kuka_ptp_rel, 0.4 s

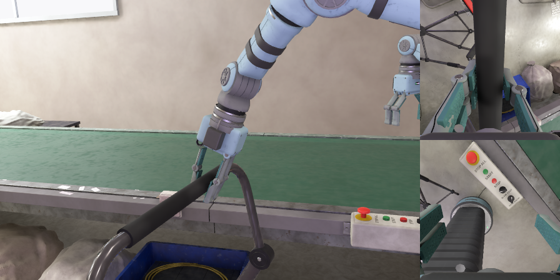R joints 68 0 46 0 -114 0, 554 -210 1126, 0 0 -100, 0 -100 0, 120. L joints -52 134 79 -64 32 -45, 452 542 1103, 23 27 -93, 77 54 35, 31. Torso joints 502. Camera -242 875 1392, 87 -44 -24, -46 -89 -4

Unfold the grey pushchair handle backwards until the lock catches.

R: PTP_REL {A1 0.90, A2 -0.31, A3 -2.25, A4 -0.26, A5 1.20, A6 0.17}
L: PTP_REL {A1 11.21, A2 -7.84, A3 16.64, A4 -15.28, A5 9.19, A6 12.98}
L: GRIP(25.6)
